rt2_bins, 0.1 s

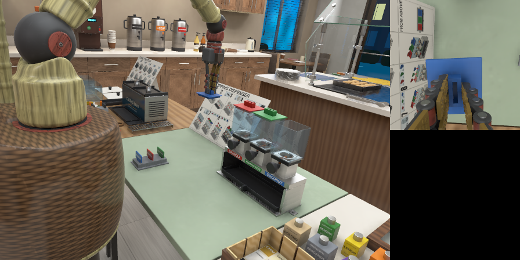R 744 116 1053, -1 0 -100, -100 7 1, 17. Base. Camera -195 -728 1337, 67 65 -36, 72 -69 8

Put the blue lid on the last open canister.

0 123 109 139 128 128 128 237 128 128 128
